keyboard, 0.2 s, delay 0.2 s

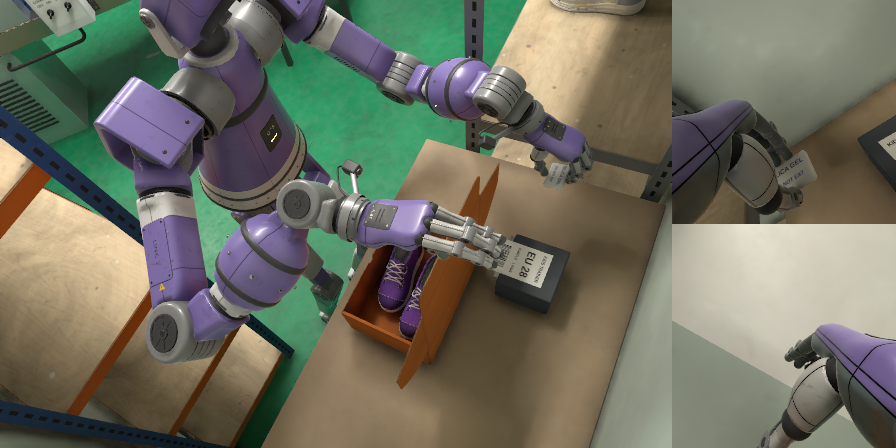R 31 607 283, 74 61 -29, 54 -79 -30, 96, tips 16 -12 123, 21 106 124, 4 106 125, -12 107 122. L 236 873 545, 12 99 -2, -88 12 45, 32, tips 15 -21 124, 21 -67 125, 4 -68 125, -13 -65 121. Base. Camera 1063, -20 85 48, 97 23 0

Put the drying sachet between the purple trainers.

L> x15 B -17 -1 0.1
